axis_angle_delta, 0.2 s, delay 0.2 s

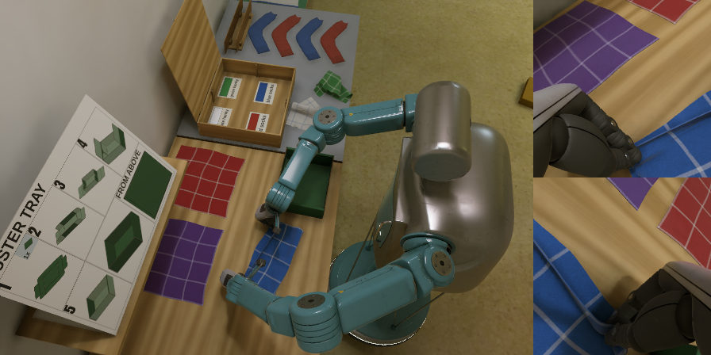R 472 72 30, -43 -3 -90, 89 -16 -42, 0, tips 15 43 125, 21 51 126, 6 49 125. L 521 281 30, -35 -24 -90, -93 19 31, 0, tips 11 -46 123, 21 -44 123, 3 -50 127. Base. Camera 358 618 1256, 13 -50 -85, -97 -25 0

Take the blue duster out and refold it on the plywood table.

right position: -0.5 0.1 -0.2; rotation: -0.64 0.43 -0.64 0.1; thumb: 0.4 2.9 -1.4; index: -0.2 -1.9 -0.9; middle: -0.1 -1.0 -0.5
left position: -0.5 0.1 -0.2; thumb: 0.7 -2.5 -1.2; index: -0.2 1.4 -0.8; middle: 0.2 1.2 -0.7
base: 0.0 0.0 0.0
